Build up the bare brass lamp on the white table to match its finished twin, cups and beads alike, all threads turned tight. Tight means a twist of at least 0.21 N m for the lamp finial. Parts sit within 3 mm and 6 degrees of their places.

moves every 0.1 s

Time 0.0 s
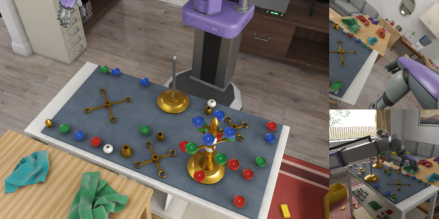C549 R399716575500600500446500416093t515490622i521603619m504605623r487605619l472601598e435674605

R501501498
R500499498
R500494498e491493513
R500485498e490484514
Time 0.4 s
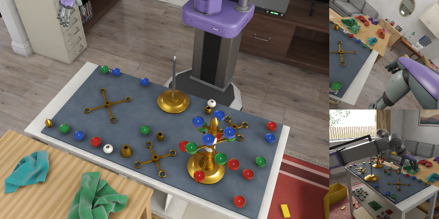C549 R399714575500600500446500416093t515490622i521603619m504605623r487605619l472601598e435673605

R500477498e491476514
R500474498e490474514
R500475498e490474514
R501475498e490474514
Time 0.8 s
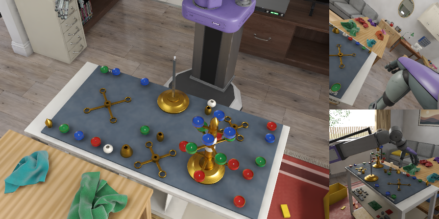C549 R398704575500600500446500416093t515490622i521603619m504605623r487605619l472601598e435663605

R501476498e491475515
R501476498e491475515
R500476498e490475515
R500476498e490475515
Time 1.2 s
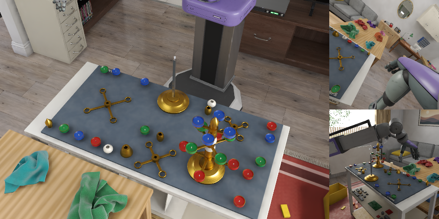C549 R399694575500600500446500416093t515490622i521603619m504605623r487605619l472601598e435653605

R500481498e490480514
R500489498e490487516
hold
hold
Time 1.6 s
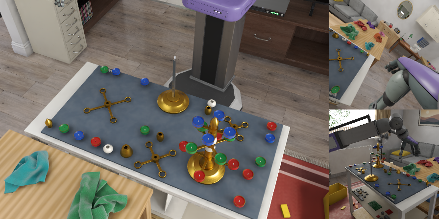C549 R399690575500600500446500416093t515490622i521603619m504605623r487605619l472601598e435648605

hold
hold
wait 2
Ri499500500m500494501r500499500
Ri497500500m500474499r500482503l500494503
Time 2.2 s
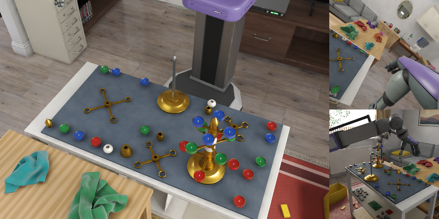C549 R399690575500600500446500416093t515490622i521603619m504604623r487605619l472601598e435648605

Ri495500500m501447484r501452496l501474507
Rm502443468r502438475l507445495
Ri497500500m502460467r503449462l509442475
Rr503473464l507460467
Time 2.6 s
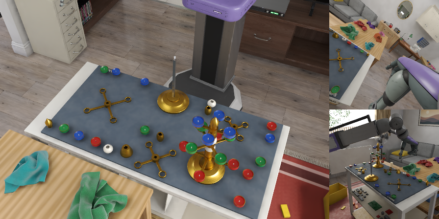C549 R399690575500600500446500416066t515490622i516603619m506539593r490537593l479541589e435648605

Rm501495490r501491484l503486478
Rr501498495l503496490
Rr500499497l501499496
Rr500499495l501499497 B501505500
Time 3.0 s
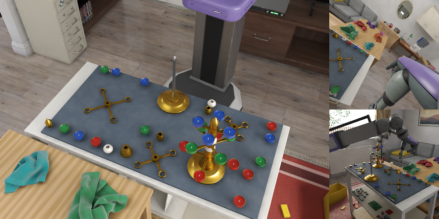C549 R399690575500600500446500416065t515490622i515603619m506537587r491532581l481533572e435648605

B503513500
Rr500500498l501500499 B505524500
B507534500
B509543500
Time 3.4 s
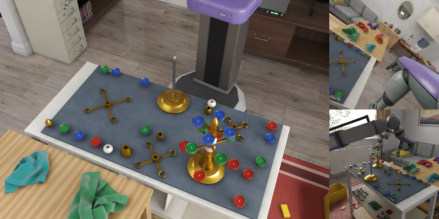C549 R407690568500600499446500416065t515490622i515603619m506537587r491531579l482533570e442648598

B511550500
B512557500
B514563500
B515568501
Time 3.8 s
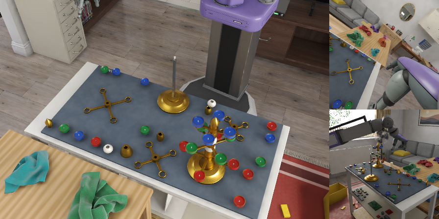C549 R424690551500600499446500416065t515490622i515603619m506537587r491531579l482533570e458648582

B515570501
B515571500
B515571500
B515569500
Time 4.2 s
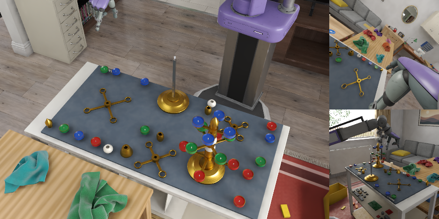C549 R446690529500600500447500415065t515490622i515603619m506537587r491531579l482533570e480648561

B514564500
B513560500
B510559502
B509549501
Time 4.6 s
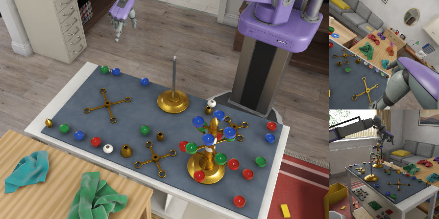C549 R464689513499600500447499415065t515490622i515603619m506537587r491531579l482533570e494650543

B509538500
B507527499
B505519499
B502509500
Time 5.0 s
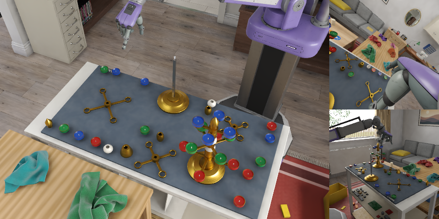C549 R472690504500600500447500415065t515490622i515603619m506537587r491531579l482533570e502650534

hold
hold
hold
hold
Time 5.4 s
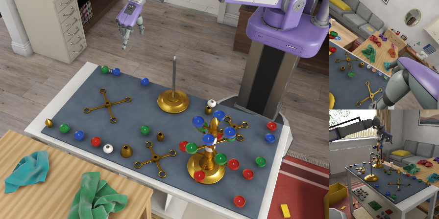C549 R471690504500600500447500415065t515490622i515603619m506537587r491531579l482533570e502650533

R501498487499507498500t500501500i500499500
R501496474498514495500t500505500i500496501
R500506458497520493500t500508500i500493502
R500522449497522493500t500510500i500491503
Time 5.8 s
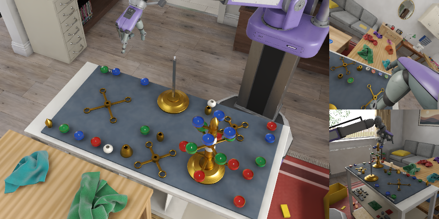C549 R472690494506600496432501426056t515496622i515598620m506537587r491531579l482533570e504649526

R499542447496522493500t500511500
R498554451496521494500t500505500i500494501
R496561455494524494500t500504500i500497501
R495563458493527494500t500503500i500497501
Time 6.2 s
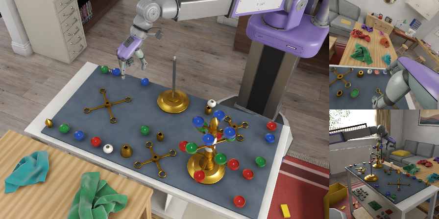C549 R472709475513598488414505449045t515504622i516591622m506537587r491531579l482533570e506664509

R493565460491532493500i500499500
R492566461489536493500t500501500i500499500r500500499
R491567462488539494500t500510500i500490501m500499498r500499496l501499498
R491567464487540496500t499500500i500499500m500499500r500500499l500500501
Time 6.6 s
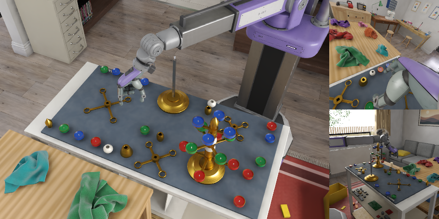C549 R469733460512594469401509492035t515510622i516585623m506536586r491531577l482532569e508686494

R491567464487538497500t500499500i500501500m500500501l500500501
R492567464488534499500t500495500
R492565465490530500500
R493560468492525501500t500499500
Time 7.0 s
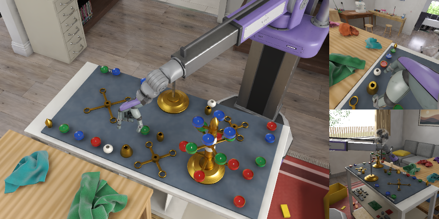C549 R466757447497588453406513532041t515506622i516589622m506536587r491532578l482532570e511709479

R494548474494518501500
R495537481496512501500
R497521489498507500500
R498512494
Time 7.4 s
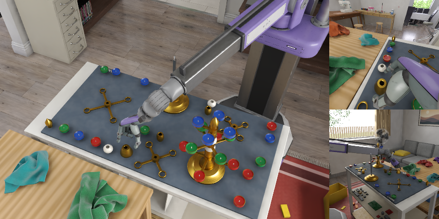C549 R464768440489586450412514545042t515506622i516589622m506536587r491532578l482532570e512722469

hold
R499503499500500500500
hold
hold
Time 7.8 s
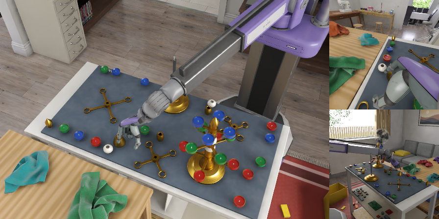C549 R464769440489586450412515545042t515506622i516589622m506536587r491532578l482532570e512723468

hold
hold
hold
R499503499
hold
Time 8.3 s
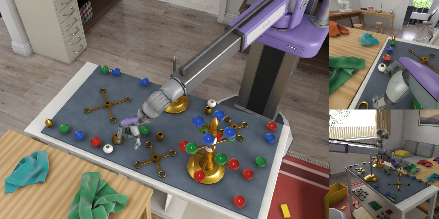C549 R464769440489586450412515545042t515506622i516589622m506536587r491532578l482532570e512723468

R499503499
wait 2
R497494506500502500500
R493486514500504500500
R486484527500508500500
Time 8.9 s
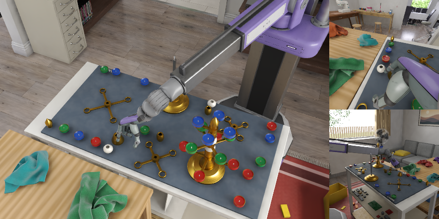C549 R464768441488586450413514546042t515506622i516589622m506536587r491532578l482532570e511721470

R480489535500512500500
R478503533500512500500
R480515524500509500500
R485519514
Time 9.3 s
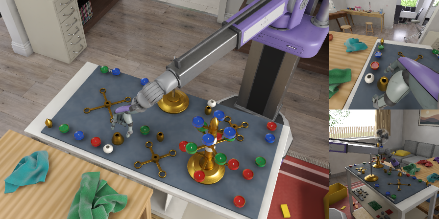C549 R456766454481586452420515558042t515506622i516589622m506536587r491532578l482532570e506720476

R490514507
R496507502500501500500
hold
hold
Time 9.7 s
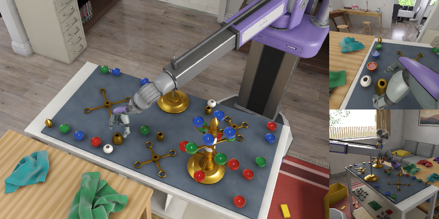C549 R453769456480586452421515560042t515506622i516589622m506536587r491532578l482532570e504723477

hold
hold
R498511501t500503500i499498500
R497519502t500506500i500494501m500500499r500499499l501500500
R496526502t500501500i500499500m499500500
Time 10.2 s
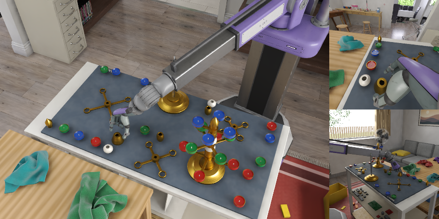C549 R453773456480586452421515560036t515509622i515585623m506536587r491531578l482532570e504726478

R497527501500501500500t500500499
R498526501t500499500
R499524500
R499516499m501500500
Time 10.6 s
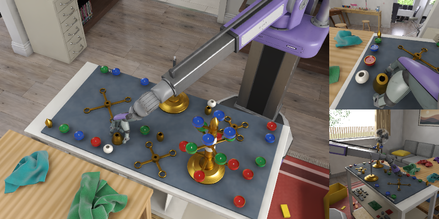C549 R452781456480586452422515560038t515509622i515587623m506536587r491531578l482532570e503733478

hold
hold
Ri499500500
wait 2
Rt500503500i499496500
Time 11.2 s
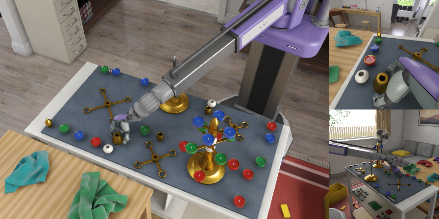C549 R452782456479586453422514561038t515509622i516586623m507536587r491531578l482532570e503735477

Rt500504500i499494500
Ri500496500
R500505499500500499500i500493501
Ri500490501
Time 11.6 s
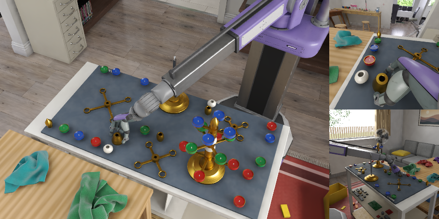C549 R452782457479586453422514561034t515512622i516585623m507536587r491531578l482532570e503735477

Rt500501500i499491500
Rt500502500i499495500
Rt500502500i499497500
Rt500503500
Ri499499500
Rt500501499
Rt501513498i500486500m500499497r500500497l501500499
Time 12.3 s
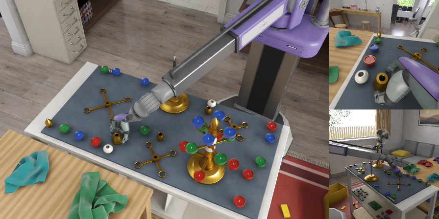C549 R452782457478586453422514561030t515515622i516584623m507536587r491531578l482532570e503735477

Rt502526493i502471497m500498496r500499496l501499497
Rt503535489i503460493m500498496r500499496l502499496
Rt503532489m500498496r500499496l502499496
Rt503532489i504463492m500498496r500499496l502500496
